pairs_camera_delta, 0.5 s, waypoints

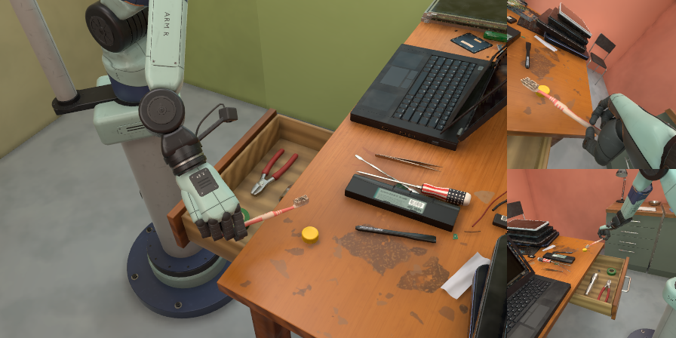R -38 114 791, 19 78 60, 51 44 -73, 0, tips 19 36 106, 19 55 108, 6 45 63, -10 43 56, -22 41 51. Camera 1447, -10 -71 -70

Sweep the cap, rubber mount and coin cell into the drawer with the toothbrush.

position x=+62 y=+62 z=-69 rotation rx=-2.5 ry=-11.2 rz=-8.7 thumb thumb_x=+2 thumb_y=+19 thumb_z=-12 index index_x=+3 index_y=-17 index_z=-13 middle middle_x=+0 middle_y=+0 middle_z=+0 ring ring_x=+0 ring_y=-1 ring_z=+1 little little_x=+0 little_y=+0 little_z=+0
